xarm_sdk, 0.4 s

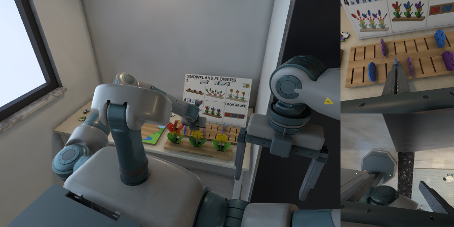R 186 -278 421, 0 0 -100, 0 -100 0, 128. L 777 117 49, 56 8 -82, 15 -99 0, 3. Base. Camera -216 -247 845, 74 40 -54, 44 -89 -5
right.set_servo_cartesian([185.7, -277.8, 420.8, -179.9, 0.2, 0.0])
right.set_gripper_position(850)
left.set_servo_cartesian([777.0, 116.9, 48.8, 179.8, -34.8, 8.6])
left.set_gripper_position(22)
base.move(0.0, 0.0, 0.0)

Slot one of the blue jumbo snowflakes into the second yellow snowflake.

right.set_servo_cartesian([185.4, -277.7, 420.9, -180.0, 0.2, 0.0])
left.set_servo_cartesian([756.6, 126.5, 125.3, 169.1, -34.6, 14.8])
left.set_gripper_position(3)
